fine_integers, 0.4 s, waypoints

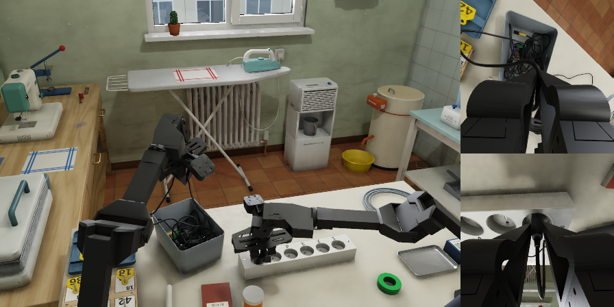R 393 28 56, 34 -5 -94, 7 100 -2, 13. L 537 187 235, 24 -13 -96, 41 -88 23, 0. Camera -299 346 789, 83 -28 -48, -32 -95 1
39314,2783,5613,951,27932,-520,1313,53674,18699,23526,28640,6597,3042,0

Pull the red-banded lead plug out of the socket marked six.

39316,2762,5615,985,27939,-534,365,52955,19001,17558,24874,17866,638,0
